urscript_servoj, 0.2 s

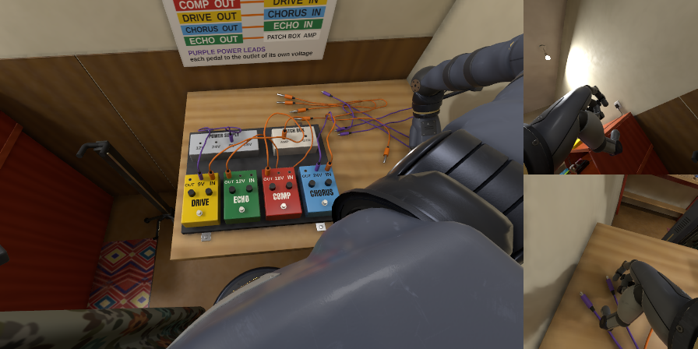R joints -5 98 -49 78 106 -75 -153, 148 -686 17, -14 -38 -92, -77 63 -14, 36, tips 15 12 112, 15 81 113, 6 44 74, -10 40 66, -21 39 60. L joints -5 42 1 139 -10 -41 49, 522 285 296, 86 0 -51, -51 0 -86, 33, tips 16 -14 110, 15 -80 110, 6 -43 74, -10 -40 66, -21 -39 60. Torso joints 724. Base. Head -35 60. Camera 104 -39 598, 40 -28 -87, -58 -82 0
servoj([-0.0851, 1.7125, -0.8567, 1.3671, 1.8415, -1.3011, -2.6699]) # right
rq_move(161) # right
set_thumb([0.015, 0.012, 0.112]) # right
set_index([0.015, 0.081, 0.113]) # right
set_middle([0.006, 0.044, 0.074]) # right
set_ring([-0.010, 0.040, 0.066]) # right
set_little([-0.021, 0.039, 0.060]) # right
servoj([-0.0848, 0.7256, 0.0168, 2.4244, -0.1769, -0.7104, 0.8548]) # left
rq_move(167) # left
set_thumb([0.016, -0.014, 0.110]) # left
set_index([0.015, -0.080, 0.110]) # left
set_middle([0.006, -0.043, 0.074]) # left
set_ring([-0.010, -0.040, 0.066]) # left
set_little([-0.021, -0.039, 0.060]) # left
set_torso([0.724])
set_base([0.000, 0.000, 0.0000])
set_head([-0.6149, 1.0553])

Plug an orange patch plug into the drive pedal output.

servoj([-0.0831, 1.7222, -0.8599, 1.3714, 1.8497, -1.3024, -2.6739]) # right
rq_move(180) # right
set_thumb([0.017, 0.020, 0.107]) # right
set_index([0.016, 0.073, 0.108]) # right
set_ring([-0.010, 0.041, 0.066]) # right
set_little([-0.021, 0.039, 0.059]) # right
set_index([0.015, -0.081, 0.110]) # left
set_ring([-0.010, -0.040, 0.065]) # left
set_base([0.000, 0.000, -0.0007])
